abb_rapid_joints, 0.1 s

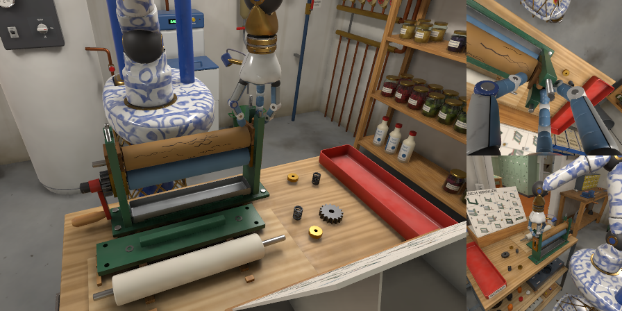R joints 18 22 52 111 -19 56 -46, 424 183 209, 0 3 -100, 1 100 3, 24, tips 0 -40 147, 8 5 147, -8 6 147. Torso joints 584. Base. Camera 987 -125 519, -77 34 -54, 39 92 2
MoveAbsJ [17.6,21.6,52.1,111.2,-18.7,55.6,-46.4], vmax, fine, tool0;
g_MoveTo 23.7;
Set_thumb [0.0,-39.8,146.6];
Set_index [8.2,5.1,147.0];
Set_middle [-8.5,5.5,146.7];
Set_torso [584.2];
Set_base [0.0,0.0,0.0];

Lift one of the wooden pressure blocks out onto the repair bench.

Set_thumb [0.0,-39.9,146.7];
Set_index [9.2,5.1,146.1];
Set_middle [-8.5,3.5,146.7];
